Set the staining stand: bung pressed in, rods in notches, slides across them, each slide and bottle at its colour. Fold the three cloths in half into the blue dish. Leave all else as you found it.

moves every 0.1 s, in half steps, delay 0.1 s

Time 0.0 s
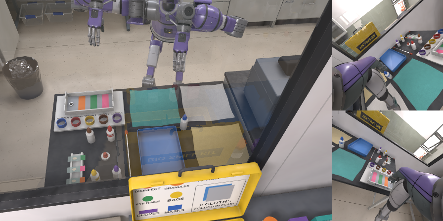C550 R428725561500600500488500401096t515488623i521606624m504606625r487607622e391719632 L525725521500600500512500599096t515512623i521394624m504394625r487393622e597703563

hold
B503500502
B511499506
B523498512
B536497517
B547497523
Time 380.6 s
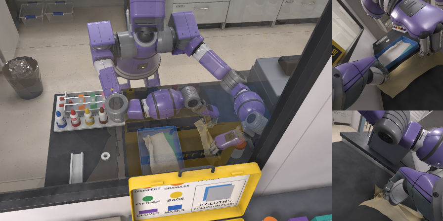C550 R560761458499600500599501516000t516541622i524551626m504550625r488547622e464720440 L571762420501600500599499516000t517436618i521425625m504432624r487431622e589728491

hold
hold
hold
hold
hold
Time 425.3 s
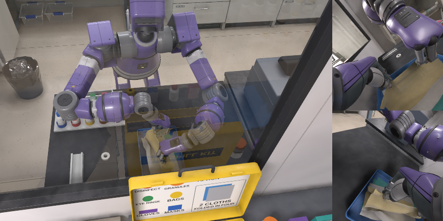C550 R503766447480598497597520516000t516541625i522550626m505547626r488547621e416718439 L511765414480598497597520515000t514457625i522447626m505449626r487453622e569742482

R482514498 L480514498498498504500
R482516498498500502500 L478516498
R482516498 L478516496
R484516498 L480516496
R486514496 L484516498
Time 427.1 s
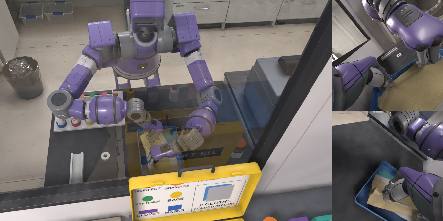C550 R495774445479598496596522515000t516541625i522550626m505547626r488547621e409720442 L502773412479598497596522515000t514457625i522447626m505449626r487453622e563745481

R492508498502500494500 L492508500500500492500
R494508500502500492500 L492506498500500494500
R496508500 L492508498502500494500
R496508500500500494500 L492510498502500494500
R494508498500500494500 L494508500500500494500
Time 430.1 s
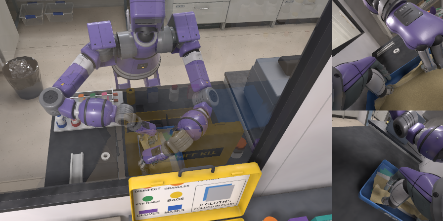C550 R491778444491600498598509516018t515530624i521563625m504563625r487564622e399723448 L497778411491600499598509516018t515470624i521437625m504436625r487437622e558743477

R500500500500500508500 L498500498498500510500
R500500500498500512500 L500500498498500514500
R498498498498500516500 L500500498498500514500
R498498498498500516500 L498500498498500514500
R498500500498500516500 L498500498496500516500
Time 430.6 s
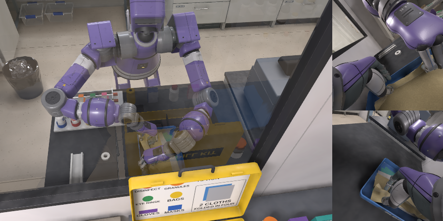C550 R491778444483599498597517516018t515530624i521563625m504563625r487564622e402722446 L496778411483599497597517515018t515470624i521437625m504436625r487437622e558745478

R498500500496500516500 L498502498496500516500
R498500500496500516500 L498502498498500516500
R500502498498500516500 L498504498498500516500
R500506498498500516500 L498506498498498516500
R498506500498500516500 L498506498498498516500
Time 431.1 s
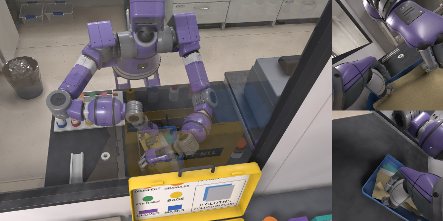C550 R490778444469595495594531515018t515530624i521563625m504563625r487564622e409721443 L495778410469595495594531515018t515470624i521437625m504436625r487437622e558749481

R496506500498500516500 L498508500498500514500
R498506500498500516500 L498506500496500514500
R500506500498500514500e524490488 L498506498498500514500
R500506500498500510500 L498504498498500512500
R498504500498500506500 L498504500
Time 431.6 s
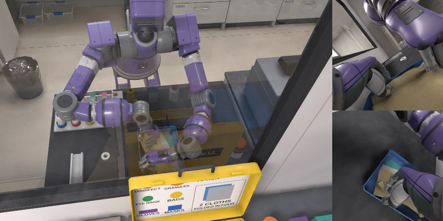C550 R489779444456590494589544514018t515530624i521563625m504563625r487564622e415720440 L494779410457590493589544514018t515470624i521437625m504436625r487437622e557753483

L498502500500500504500
R500500502500500502500
L500500500500500500500
hold
hold
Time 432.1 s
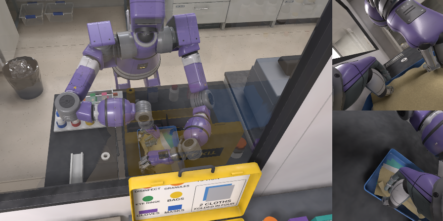C550 R488780444453588493587547514018t515530624i521563625m504563625r487564622e417719439 L493780410454588492587547514018t515470624i521437625m504436625r487437622e556754484

hold
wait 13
R500496500 L500498500
R500492500 L500494500
R500488498 L500488500
R498484498 L498484500
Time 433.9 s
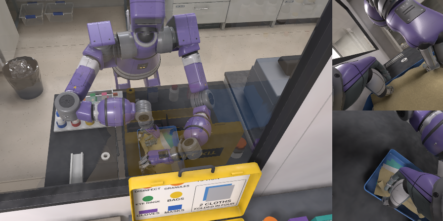C550 R488779444453588493587547514018t515530624i521563625m504563625r487564622e417719439 L494779410454588492587547514018t515470624i521437625m504436625r487437622e556754484

R498480500 L498480500
R498478500 L498478500
R500476500500500496500 L500476500500500498500
R500478500500500494500 L500478500502500494500
R500482500502500492500 L500480500502500492500
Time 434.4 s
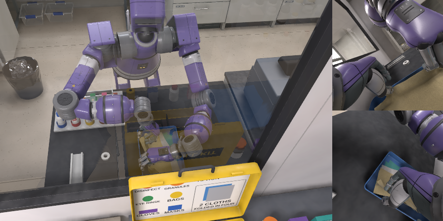C550 R488773444455589493588546514018t515530624i521563625m504563625r487564622e416717439 L493774410455589492588546514018t515470624i521437625m504436625r487437622e557752483

R502484500502500490500 L500482500502500492500
R502484500502500490500 L502484500502500490500
R500484500502500490500 L502484500502500490500
R500484500502500490500 L502484500502500490500
R502484500502500490500 L502484500502500490500
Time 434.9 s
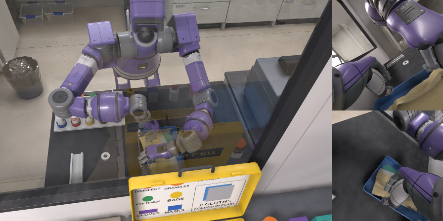C550 R489769444463593494591538514018t515530624i521563625m504563625r487564622e412716440 L494769410462592494591538515018t515470624i521437625m504436625r487437622e559749481

R502484500502500490500 L502482500502502490500
R502484500502500490500 L502484500502502490500e506478488
R500486502500500490500 L500486500502500492500e506478490
R500490502500500492500 L500488500500500492500e504484494
R500492500500500494500 L500490500500500494500
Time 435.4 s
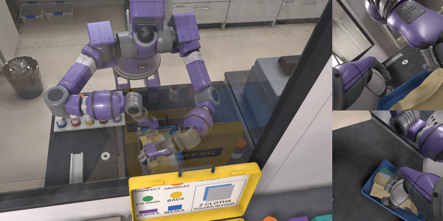C550 R489765444471596495594529515018t515530624i521563625m504563625r487564622e408715442 L494765410470595496594530515018t515470624i521437625m504436625r487437622e560744478

R502494498 L500494500
hold
hold
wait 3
R500500500502500498500 L502500500500500498500
R500502500 L502502500502500496500
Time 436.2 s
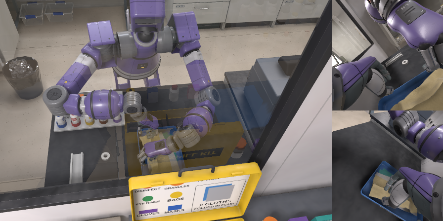C550 R490764444473596495595528515018t515530624i521563625m504563625r487564622e407715442 L495764410472596496595528515018t515470624i521437625m504436625r487437622e560743477

R500504500500500498500 L500504500502500494500
R500504500500500498500 L500508500502500492500
R500504500500500496500 L502510500500500490500
R502506500500500494500 L502510500500500490500
R502506500 L502510502502500490500
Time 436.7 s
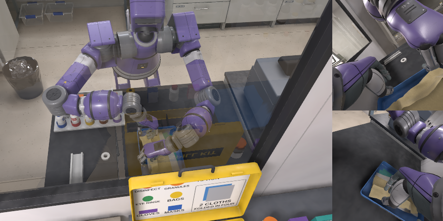C550 R490765444475597496596525515018t515530624i521563625m504563625r487564622e406715443 L495766410478597497596522515018t515470624i521437625m504436625r487437622e560741476

R500506500502500496500 L502510502502500488500
R500506500502500494500 L502510500502500488500
R500506500 L500510500502500488500
R502506500500500496500 L500512502502500488500
R502506500500500496500 L502512502502500490500
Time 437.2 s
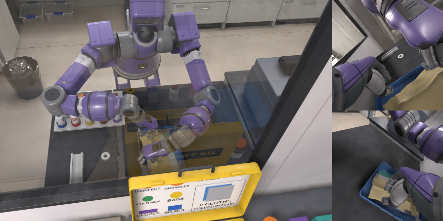C550 R490767444479598497597521515018t515530624i521563625m504563625r487564622e404717444 L496768410488599498598512516018t515470624i521437625m504436625r487437622e559739475

R502506500502500494500 L502510500502500490500
R500506500502500494500 L502510500500500488500
R500506500 L502510500500500488500
R502506500500498496500 L502510502502500490500
R502508500500498494500 L502512500502500490500
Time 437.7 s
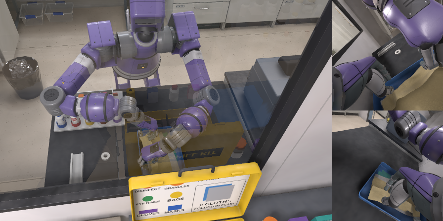C550 R491768444483599498597517515018t515530624i521563625m504563625r487564622e402718445 L497771411498600499599502516018t515470624i521437625m504436625r487437622e557738474

R500506500500500494500 L502512500502500488500
R500506500 L500510500502500488500
R502506500502500496500 L500510502502500488500
R502506500502500494500 L502514502502500490500
R502506500 L502516500500500490500
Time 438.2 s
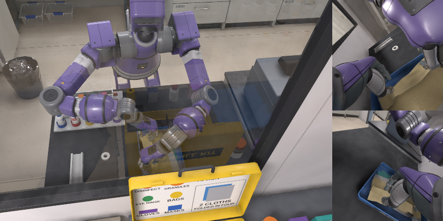C550 R491770444487599498598513516018t515530624i521563625m504563625r487564622e401720446 L498774411508600502598492516018t515470624i521437625m504436625r487437622e555737472

R502508500500500498500 L502520500500500494500
R504510500500500498500 L500522500
R502510500 L500524500
R502508500 L500520500
R502506500 L500514500
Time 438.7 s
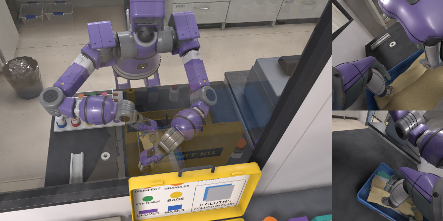C550 R492772444490599499598510516018t515530624i521563625m504563625r487564622e400721447 L498779411512599502598488516018t515470624i521437625m504436625r487437622e554738472

R502504500 L500510500
hold
Lm500499501
hold
Lm500498501
Lm500497501
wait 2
L500502500500500496500m500496501
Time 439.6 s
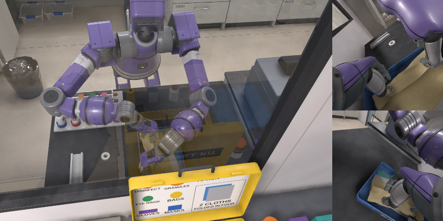C550 R492773444490599498598510516018t515530624i521563625m504563625r487564622e401722447 L498781411512599502598488516017t515470624i521437625m504438625r487437622e554739473

L500504500502500494500
L500502500502500490500
L502504500502500488500m500496502
L502502502502500486500
L502504502502500484500
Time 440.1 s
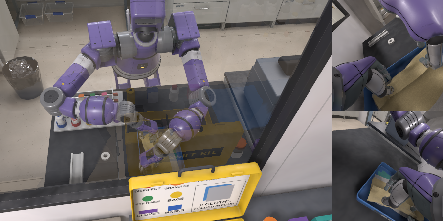C550 R492773444490599498598510516018t515530624i521563625m504563625r487564622e401722447 L499782411519598503597481516018t515470624i521437625m504437626r487437622e553737472

L502502500502500486500
L502504500504500486500
L502504500504500488500m500497500
L500502500502502490500
hold
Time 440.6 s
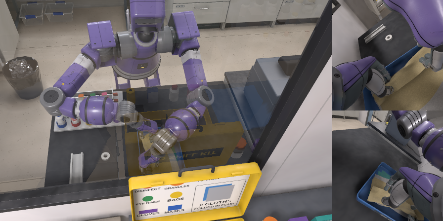C550 R492773444490599498598510516018t515530624i521563625m504563625r487564622e401722447 L500782411529596505594471516018t515470624i521437625m504437626r487437622e550735470

hold
hold
Lt500496500i500504500m500504500r501506500
Lm500505500
L500506500t500496500i500504500m500505500r500506500
L500502500t500496500i500504500m500505500r500506500
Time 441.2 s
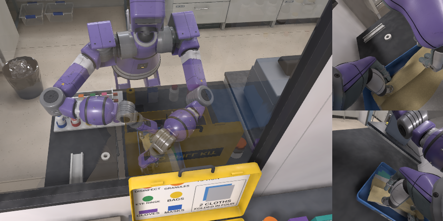C550 R492773444490599499598510516018t515530624i521563625m504563625r487564622e401722447 L500782411531595505594469515011t515467624i521441625m504441625r488442622e549734470

Lt500496500i500504500m500505500r500506500
Lt500496500i500504500m500506500r500506499
Lt500496500i500504500m500506500r500506499
Lt500496500i500505500m500506499r500505500
Lt500495500i500505500m500506499
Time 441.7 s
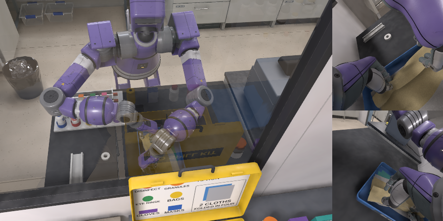C550 R492773444490599498598510516018t515530624i521563625m504563625r487564622e401722447 L500782411531595505594469515000t515462625i521446626m504449626r488451621e549734469

Lt500494500i500506499
Lm500501499
Lt501485495i499509497m500505498
Lt502475489i498515494m501508496
Lt503468484i497520491m501510495
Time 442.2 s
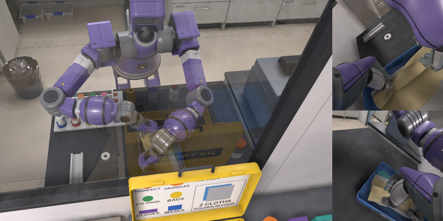C550 R492773444490599498598510516018t515530624i521563625m504563625r487564622e401722447 L500782411531595505594469515000t516461626i522448626m504452626r488453622e549734469

Lm501509495
Lt502467485
L500502500
hold
hold
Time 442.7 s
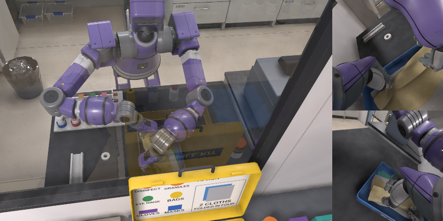C550 R492773444490599498598510516018t515530624i521563625m504563625r487564622e401722447 L500782411531595505594469515000t516460625i522448626m503455624r488453622e549734469

L500502500
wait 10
L502498502500498502500
L502494502500498504500
L502488502498500506500
L502484500498500508500
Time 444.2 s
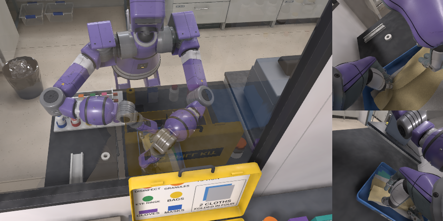C550 R492773444490599498598510516018t515530624i521563625m504563625r487564622e401722447 L500782411529596505594470516000t516460625i522448626m503455624r488453622e550735470

L504484500498500510500
L504484502498500510500
L506486502498500508500
L506486502500500508500
L506486500500500510500
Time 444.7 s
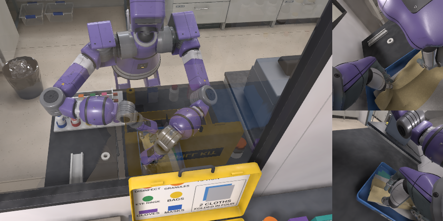C550 R492773444490600498598510516018t515530624i521563625m504563625r487564622e401722447 L501778412522598503596478516000t516460625i522448626m503455624r488453622e554735471

L508486500500500510500
L510488502500500510500
L508488502498500508500
L508488502498500508500
L508488500498500510500e518498506
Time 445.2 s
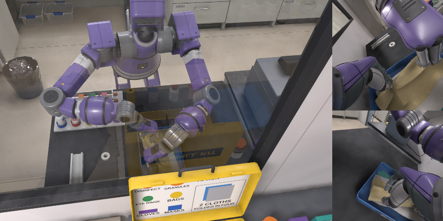C550 R492773444490600498598510516018t515530624i521563625m504563625r487564622e401722447 L503774412514599502598486516000t516460625i522448626m503455624r488453622e557736473

L508488500500500510500
L508488500500500508500
L506490502500500506500
L504492502498500506500
hold
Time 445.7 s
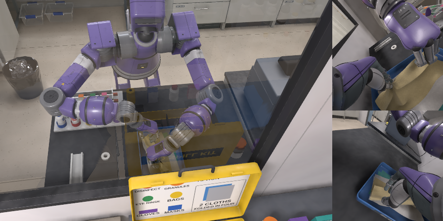C550 R492773444490600498598510516018t515530624i521563625m504563625r487564622e401722447 L504772412506600501598494516000t516460625i522448626m503455624r488453622e561736474

hold
hold
L504498500500500502500
L510496500
L516494502500500504500
L520490502500500506500
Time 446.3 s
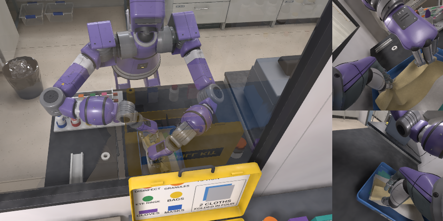C550 R492773444490599498598510516018t515530624i521563625m504563625r487564622e401722447 L505771412504600501599496516000t516460625i522448626m503455624r488453622e562737475

L522490502500500508500
L522490502500500508500
L522492502500500508500
L520490502500502506500
L518492500498500506500
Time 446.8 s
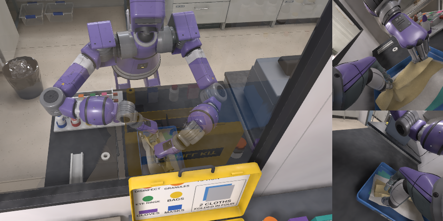C550 R492773444490600498598510516018t515530624i521563625m504563625r487564622e401722447 L510768413498600500599502516000t516460625i522448626m503455624r488453622e566737478

L512494500
L506498500500500502500
L502498500
hold
hold
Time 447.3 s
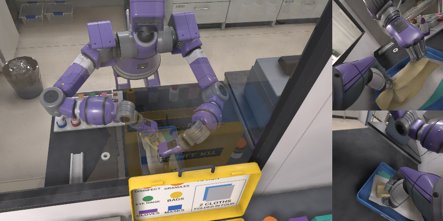C550 R492773444490599498598510516018t515530624i521563625m504563625r487564622e401722447 L513767413495600500599505516000t516460625i522448626m503455624r488453622e568738479

R500502500500498500500t500498500i500503500m500503500r500503500
hold
R500502500500496498500
R500502500500494498500t500499500
R498502500502492498500
R498502500502492496500
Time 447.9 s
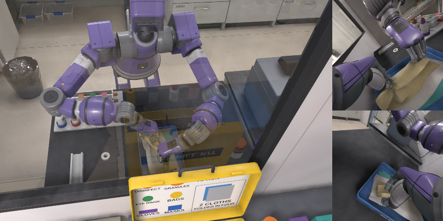C550 R492773444491600498598509520023t515528624i521566625m504566625r487567622e400722447 L513767413495600500599505516000t516460625i522448626m503455624r488453622e568738479

R500502498500492496500
R500500498500494498500
R500500500500494498500
R500502500502494498500
R500502500502492496500
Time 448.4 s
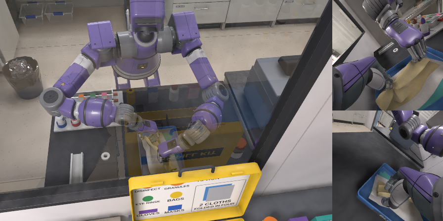C550 R492774444494600498596506526023t515528624i521566625m504566625r487567622e400722448 L513767413495600500599505516000t516460625i522448626m503455624r488453622e568738479

R500502500500492496500
R498502500500494498500
R498502500500494498500
R500502498500494498500
R500502498502492498500
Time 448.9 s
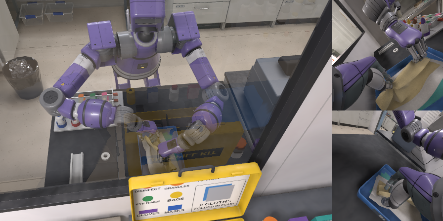C550 R492774444496600499595504532023t515528624i521566625m504566625r487567622e400723448 L513767413495600500599505516000t516460625i522448626m503455624r488453622e568738479

R500502500502492498500
R498502500500492498500e500494498
R498502500500494496500
R498502498500494496500
R500506500502494498500
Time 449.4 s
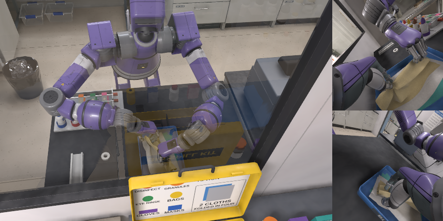C550 R492775444499600499592501538023t515528624i521566625m504566625r487567622e400723448 L513767413495600500599505516000t516460625i522448626m503455624r488453622e568738479

R500508500
R500512500500498500500
R500514500
R500514500
R500510500
